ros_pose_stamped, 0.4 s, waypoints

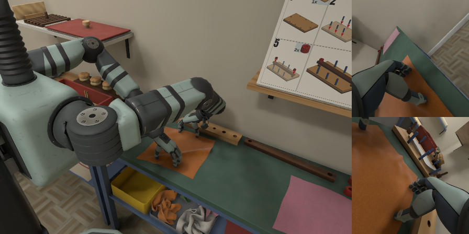R 573 -153 15, 1 1 -100, -10 100 1, 70, tips 13 -2 104, 18 80 105, 3 80 105, -11 81 102. L 376 -171 17, -1 0 -100, -12 99 0, 70, tips 13 2 104, 18 -81 105, 3 -81 105, -11 -81 103. Base. Camera -155 -554 694, 68 44 -58, 55 -83 2
right_pose: {position: {x: 0.5729, y: -0.1526, z: 0.0154}, orientation: {x: -0.049, y: 0.999, z: 0.003, w: 0.004}}
right_gripper: {position: 0.0696}
right_thumb: {thumb_x: 0.0125, thumb_y: -0.0019, thumb_z: 0.1043}
right_index: {index_x: 0.0178, index_y: 0.0803, index_z: 0.1052}
right_middle: {middle_x: 0.0031, middle_y: 0.0803, middle_z: 0.1051}
right_ring: {ring_x: -0.0107, ring_y: 0.0807, ring_z: 0.1020}
left_pose: {position: {x: 0.3756, y: -0.1715, z: 0.0174}, orientation: {x: 0.062, y: -0.998, z: -0.002, w: 0.005}}
left_gripper: {position: 0.0700}
left_thumb: {thumb_x: 0.0126, thumb_y: 0.0021, thumb_z: 0.1044}
left_index: {index_x: 0.0178, index_y: -0.0805, index_z: 0.1052}
left_middle: {middle_x: 0.0031, middle_y: -0.0806, middle_z: 0.1049}
left_ring: {ring_x: -0.0107, ring_y: -0.0811, ring_z: 0.1026}
base: {forward: 0.0000, left: 0.0000, turn_left: 0.000}

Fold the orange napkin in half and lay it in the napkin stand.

right_pose: {position: {x: 0.5729, y: -0.1520, z: 0.0134}, orientation: {x: -0.049, y: 0.999, z: 0.003, w: 0.005}}
right_thumb: {thumb_x: 0.0126, thumb_y: -0.0018, thumb_z: 0.1044}
right_index: {index_x: 0.0178, index_y: 0.0800, index_z: 0.1052}
right_middle: {middle_x: 0.0032, middle_y: 0.0800, middle_z: 0.1051}
right_ring: {ring_x: -0.0107, ring_y: 0.0806, ring_z: 0.1019}
left_pose: {position: {x: 0.3751, y: -0.1719, z: 0.0144}, orientation: {x: 0.062, y: -0.998, z: -0.002, w: 0.005}}
left_gripper: {position: 0.0701}
left_thumb: {thumb_x: 0.0122, thumb_y: 0.0018, thumb_z: 0.1044}
left_index: {index_x: 0.0177, index_y: -0.0807, index_z: 0.1052}
left_middle: {middle_x: 0.0032, middle_y: -0.0808, middle_z: 0.1049}
left_ring: {ring_x: -0.0107, ring_y: -0.0813, ring_z: 0.1025}
base: {forward: 0.0000, left: 0.0001, turn_left: 0.000}
